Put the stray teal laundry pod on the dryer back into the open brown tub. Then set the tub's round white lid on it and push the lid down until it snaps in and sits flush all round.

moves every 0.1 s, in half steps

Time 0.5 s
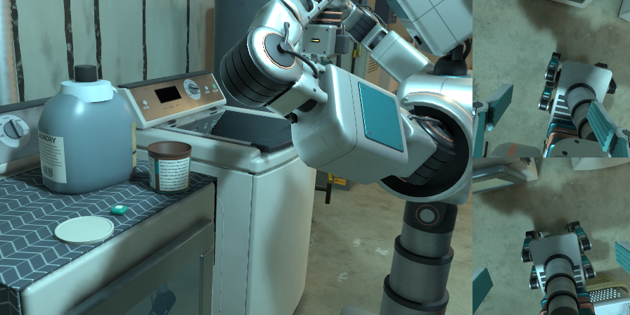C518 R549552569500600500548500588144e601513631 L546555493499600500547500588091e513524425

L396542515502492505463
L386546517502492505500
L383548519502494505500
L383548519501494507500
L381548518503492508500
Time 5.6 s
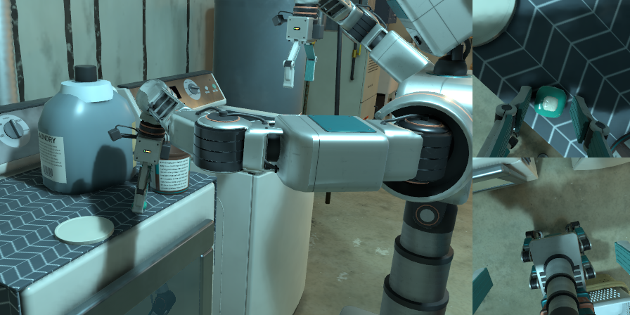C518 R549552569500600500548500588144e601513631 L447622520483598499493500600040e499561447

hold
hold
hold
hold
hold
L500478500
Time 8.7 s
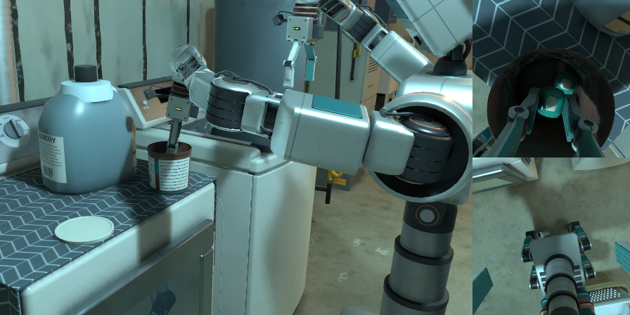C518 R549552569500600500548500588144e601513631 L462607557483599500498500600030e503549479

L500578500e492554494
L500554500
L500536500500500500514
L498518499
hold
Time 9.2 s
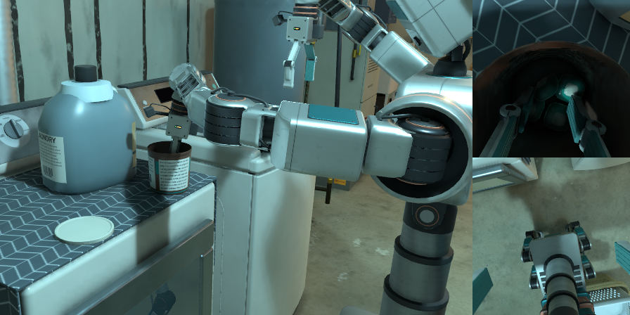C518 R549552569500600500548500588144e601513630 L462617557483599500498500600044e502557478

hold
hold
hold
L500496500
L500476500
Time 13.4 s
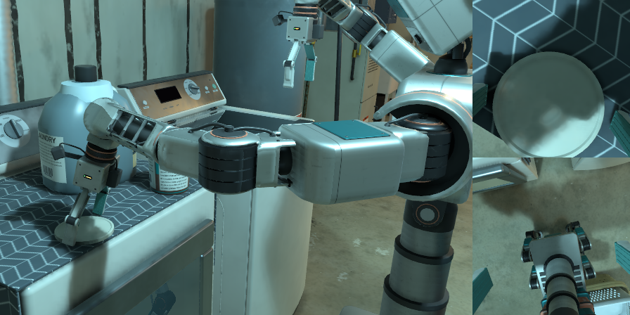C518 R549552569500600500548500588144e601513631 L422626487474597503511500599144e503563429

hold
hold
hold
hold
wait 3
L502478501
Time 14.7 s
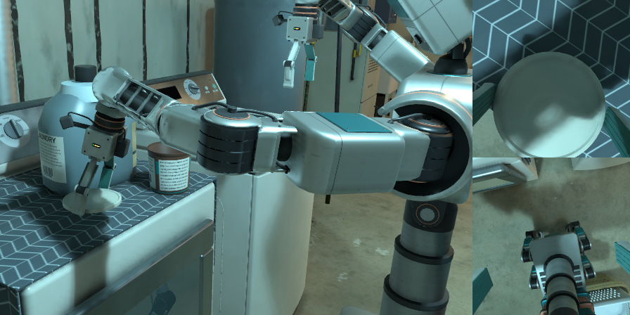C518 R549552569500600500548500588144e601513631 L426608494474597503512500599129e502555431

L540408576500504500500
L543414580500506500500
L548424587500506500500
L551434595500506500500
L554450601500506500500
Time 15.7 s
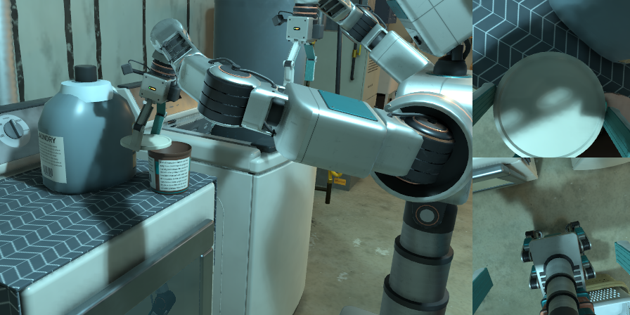C518 R549552569500600500548500588144e601513630 L450587537475597505520500598129e501541458

L558506608501506498500
L553506599502506501500
L543506580502506501500
L531504558502506501500
L518502531
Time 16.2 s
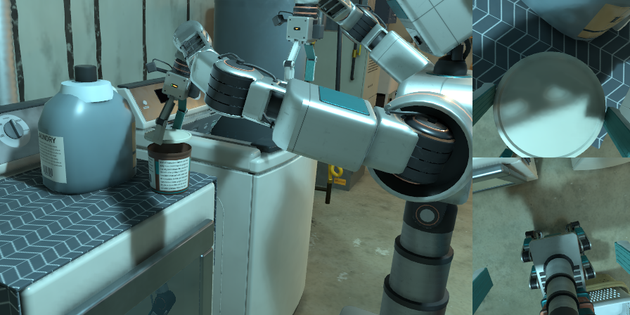C518 R549552569500600500548500588144e601513630 L460588556475597506524500597129e503541473

hold
L501500503
L500500500
hold
L500502500
L500514500
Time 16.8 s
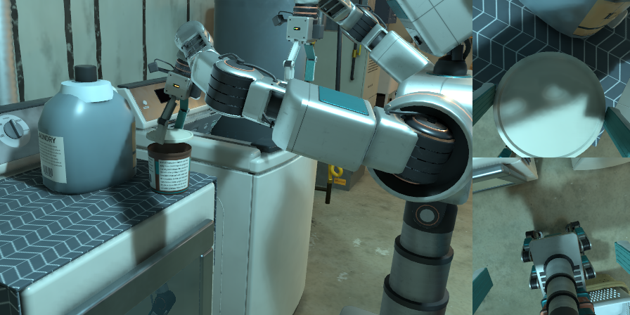C518 R549552569500600500548500588144e601513631 L461588557475597507524500597129e503541474

L498528499501500498500
L498536499
L500532500
L502524501
L503518499
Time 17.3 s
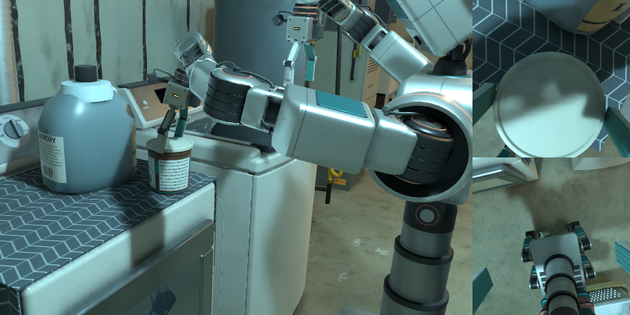C518 R549552569500600500548500588144e601513631 L461595557476597507524499597129e502544473

L500516500
L498514499
L498518499
L498520499e496518503
L498524499
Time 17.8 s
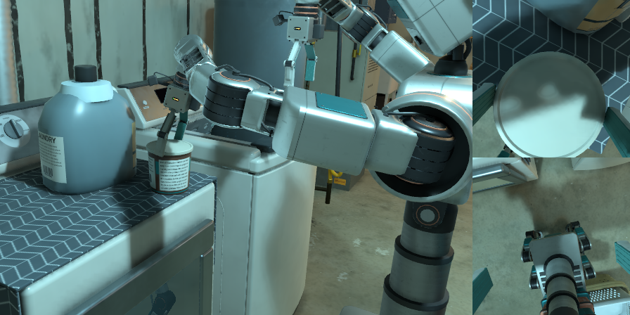C518 R549552569500600500548500588144e601513631 L461597557475597508524499597129e502546472

L500524500
L501524498
hold
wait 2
L500518500
L500510500
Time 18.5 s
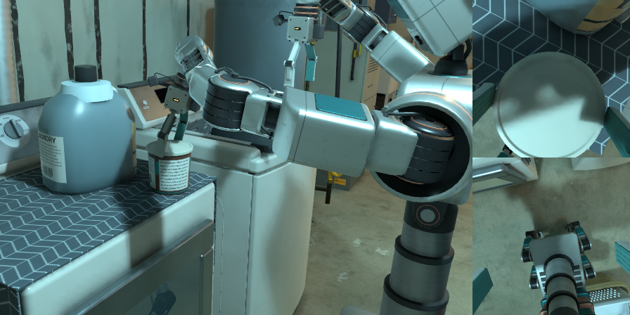C518 R549552569500600500548500588144e601513631 L461597557475596508524498597129e502547472

L500510500499500497500
hold
hold
L500504500498500499514
L500500500
hold
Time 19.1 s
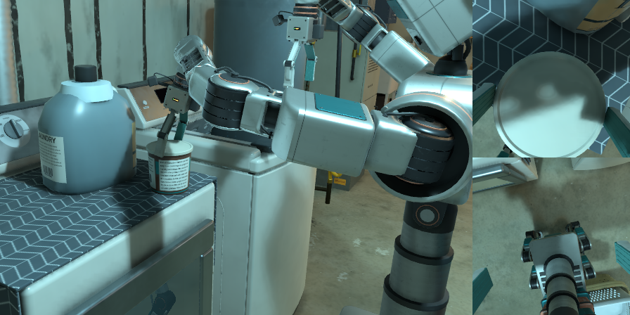C518 R549552569500600500548500588144e601513631 L461597557475597508524499597135e502547472

L500494500
L503478499
L503458499
L507432495
L518416487
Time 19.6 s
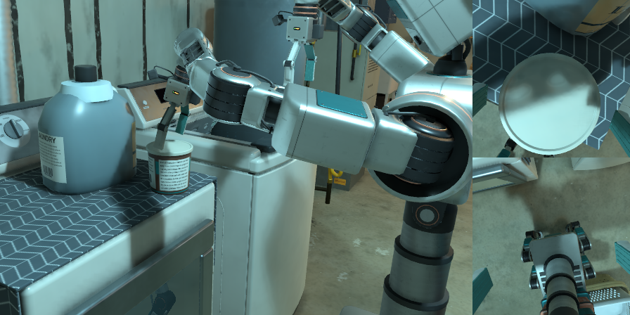C518 R549552569500600500548500588144e601513631 L461591556475597507524499597144e503543473

L539414471
L559426454
L569442443e501470436
L569454443
L556468455
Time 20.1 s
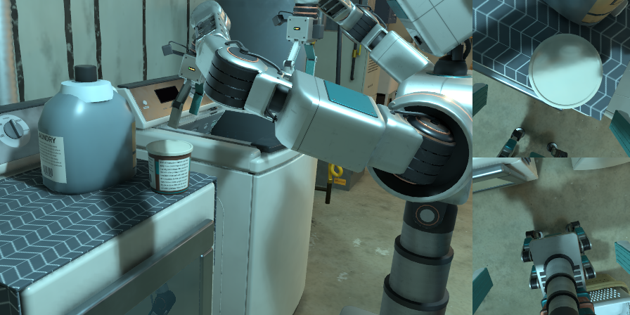C518 R549552569500600500548500588144e601513631 L473575547475596508524499597143e504534462

L543478468
L525488481
hold
hold
hold
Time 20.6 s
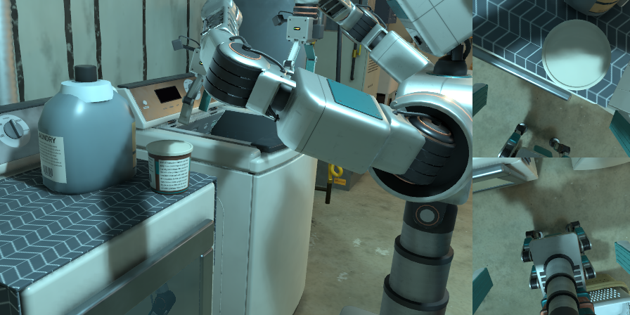C518 R549552569500600500548500588144e601513631 L478572542475597507524499597143e504532457

hold
hold
hold
hold
hold
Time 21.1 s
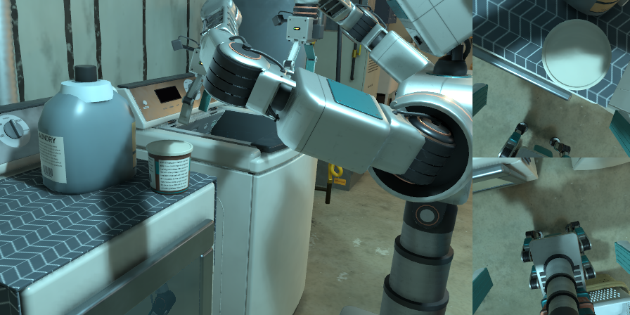C518 R549552569500600500548500588144e601513631 L478572542475597507524499597144e504532457

hold
hold
hold
hold
hold
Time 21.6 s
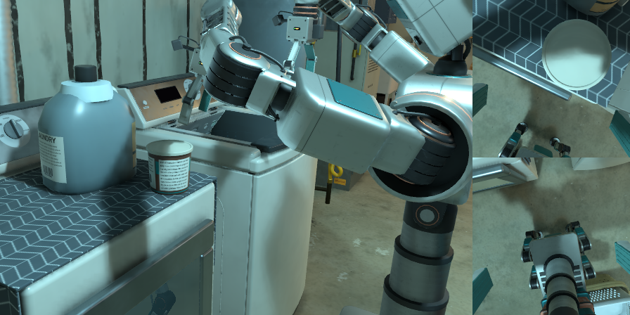C518 R549552569500600500548500588144e601513631 L478572543475597507524499597144e504532457

done
